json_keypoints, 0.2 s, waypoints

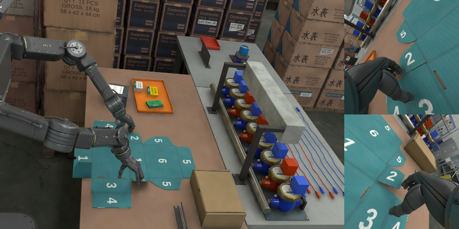R 621 -174 903, -15 -13 -98, 98 -13 -13, 61, tips 13 3 105, 14 77 104, 3 76 105, -11 76 102, -23 77 91. L 619 199 857, -17 14 -97, -95 -30 13, 61, tips 13 -3 104, 15 -77 105, 3 -76 105, -11 -76 103, -23 -76 91. Base. Camera 424 -1370 2053, 21 81 -55, 97 -14 18
{"right": {"points": [638.2, -158.6, 1021.0, 581.0, -168.8, 908.5, 660.5, -179.5, 898.1], "thumb": [12.9, 2.9, 104.9], "index": [14.0, 77.0, 104.4], "middle": [3.0, 75.6, 105.1], "ring": [-10.5, 76.2, 101.9], "little": [-23.2, 77.3, 90.9]}, "left": {"points": [639.6, 182.8, 974.3, 580.1, 187.3, 862.5, 657.0, 211.6, 852.1], "thumb": [12.7, -2.7, 104.5], "index": [15.3, -77.3, 104.9], "middle": [3.5, -76.0, 104.9], "ring": [-10.6, -75.6, 102.5], "little": [-23.4, -76.4, 91.2]}, "base": [0.0, 0.0, 0.000]}

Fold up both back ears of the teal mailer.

{"right": {"points": [635.4, -126.3, 1038.1, 581.5, -142.6, 925.0, 659.5, -134.0, 914.3], "thumb": [12.9, 2.8, 104.9], "index": [19.0, 72.0, 105.4], "middle": [3.5, 76.3, 105.6], "ring": [-10.6, 76.9, 102.0], "little": [-23.4, 77.9, 91.2]}, "left": {"points": [639.4, 184.1, 971.9, 579.9, 188.6, 860.4, 655.4, 211.5, 849.5], "index": [19.5, -72.2, 105.9], "ring": [-10.6, -75.8, 102.5], "little": [-23.3, -76.2, 91.4]}, "base": [0.1, 0.3, 0.000]}
